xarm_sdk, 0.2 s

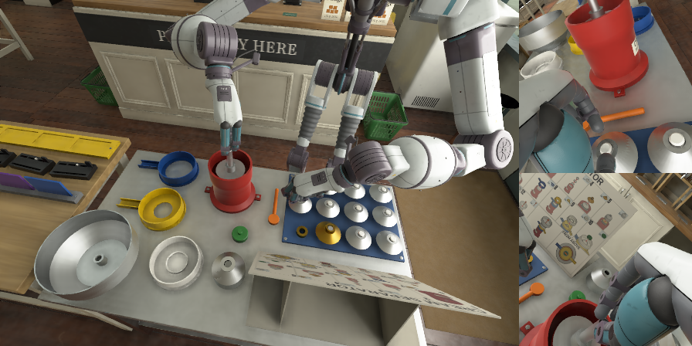R 570 -223 227, 7 -1 -100, 86 50 5, 7, tips 21 45 153, 30 68 153, 5 76 155. L 538 1 51, -15 -9 -98, -50 87 -1, 17, tips 24 -32 133, 26 -85 135, 8 -54 93. Camera 1017 26 712, -60 -22 -77, -37 93 3
right.set_servo_cartesian([570.4, -223.2, 226.8, 177.1, 2.4, 120.1])
right.set_gripper_position(48)
right.move_thumb(21.4, 45.0, 152.6)
right.move_index(30.1, 67.9, 152.9)
right.move_middle(5.0, 76.3, 154.9)
left.set_servo_cartesian([538.5, 1.3, 50.6, -179.6, -10.0, -150.1])
left.set_gripper_position(125)
left.move_thumb(24.1, -31.7, 133.1)
left.move_index(25.5, -84.8, 134.9)
left.move_middle(8.3, -54.4, 92.6)

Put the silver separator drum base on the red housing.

right.set_servo_cartesian([586.8, -231.3, 247.7, 177.3, 1.9, 118.4])
right.set_gripper_position(100)
right.move_thumb(21.4, 39.9, 152.1)
right.move_index(30.1, 73.9, 153.4)
right.move_middle(5.0, 80.4, 154.5)
left.set_servo_cartesian([538.5, 1.5, 38.7, -179.5, -9.9, -150.1])
left.move_thumb(24.0, -31.6, 133.1)
left.move_index(25.5, -84.9, 134.9)
left.move_middle(9.0, -54.4, 92.8)
